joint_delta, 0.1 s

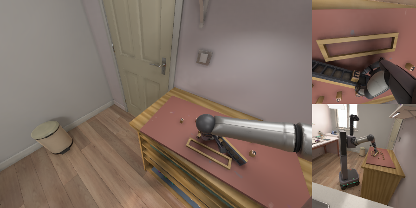R joints 140 54 34 124 -106 -79 -22, 435 -297 910, 15 -90 -41, 33 43 -84, 16, tips 8 20 103, 14 59 105, 5 38 52, -8 36 47. Torso joints 691. Base. Head 0 40. Camera 136 -2 1374, 76 0 -64, 0 -100 0

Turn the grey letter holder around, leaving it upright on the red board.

R501526508469562525437485t508517495i501483495m500500500r500499500 E500500
